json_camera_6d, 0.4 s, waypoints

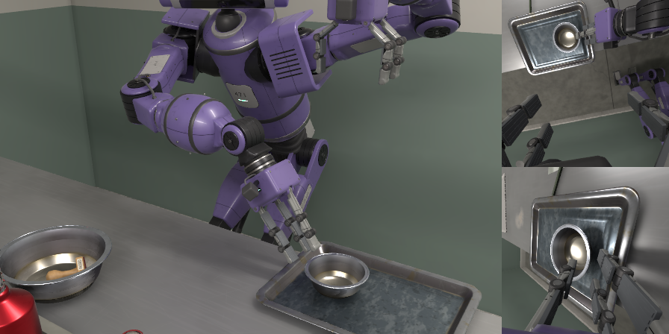R 106 152 1081, 49 87 -7, -60 40 69, 31. L 198 -174 1050, 1 93 38, -83 -20 52, 128. Camera 1366, -1 -93 -38
{"right": {"position": [0.106, 0.152, 1.081], "rotation": [-0.630, 0.297, -0.717, -0.600, 0.400, 0.693], "gripper": 0.031}, "left": {"position": [0.198, -0.174, 1.050], "rotation": [-0.560, 0.318, -0.765, -0.829, -0.201, 0.523], "gripper": 0.128}}

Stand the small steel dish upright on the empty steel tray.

{"right": {"position": [0.082, 0.076, 1.071], "rotation": [-0.633, 0.300, -0.714, -0.598, 0.396, 0.696], "gripper": 0.100}, "left": {"position": [0.198, -0.174, 1.050], "rotation": [-0.560, 0.318, -0.765, -0.829, -0.200, 0.523], "gripper": 0.128}}
